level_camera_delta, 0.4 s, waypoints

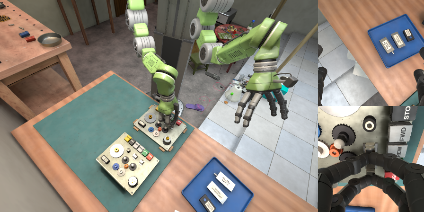R 100 620 377, 19 97 -17, 62 2 78, 0, tips 17 -7 144, 18 3 141, -18 5 144, -18 -5 145. L 368 396 269, 15 76 -63, -97 0 -24, 126, tips 18 74 147, 18 -74 147, -18 -74 147, -18 74 147. Base. Camera 1518, 6 80 60, 100 -8 0

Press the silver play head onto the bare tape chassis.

R499507502503500500500t501531481i500462473m500459468r500541467 L500502496500500500500 B500500500
